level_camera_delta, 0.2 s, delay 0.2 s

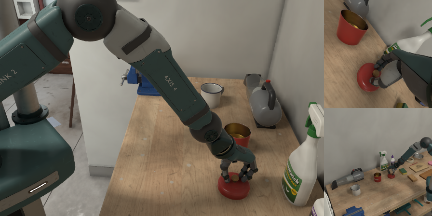R 212 594 578, 0 100 0, 97 0 23, 31, tips 15 24 124, 24 70 125, 7 70 125. Camera 1434, 0 53 85, 100 -1 0

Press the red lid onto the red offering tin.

R500500500500500500491t500504500i500494500m500495500
